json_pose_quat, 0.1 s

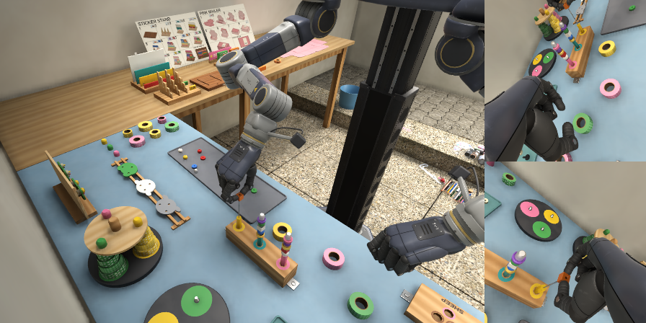R 586 -8 951, 3 0 -100, 100 3 3, 3, tips 18 33 106, 19 58 108, 7 44 66, -10 42 59, -22 41 54. L 471 320 942, 1 -2 -100, -66 75 -2, 11, tips 18 -29 106, 17 -65 108, 7 -44 74, -10 -40 66, -22 -39 60. Base. Camera 907 356 1444, -53 -58 -62, -74 67 0
{"right": {"position": [0.586, -0.008, 0.951], "rotation": [0.011, 0.697, 0.717, 0.012], "gripper": 0.003, "thumb": [0.018, 0.033, 0.106], "index": [0.019, 0.058, 0.108], "middle": [0.007, 0.044, 0.066], "ring": [-0.010, 0.042, 0.059], "little": [-0.022, 0.041, 0.054]}, "left": {"position": [0.471, 0.320, 0.942], "rotation": [0.003, -0.354, 0.935, -0.011], "gripper": 0.011, "thumb": [0.018, -0.029, 0.106], "index": [0.017, -0.065, 0.108], "middle": [0.007, -0.044, 0.074], "ring": [-0.010, -0.040, 0.066], "little": [-0.022, -0.039, 0.060]}, "base": [0.000, 0.000, 0.000]}

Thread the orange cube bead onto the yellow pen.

{"right": {"position": [0.587, -0.008, 0.946], "gripper": 0.000, "thumb": [0.018, 0.035, 0.105], "index": [0.019, 0.055, 0.106], "middle": [0.007, 0.045, 0.066], "little": [-0.021, 0.040, 0.054]}, "left": {"index": [0.018, -0.065, 0.108], "little": [-0.021, -0.039, 0.060]}}
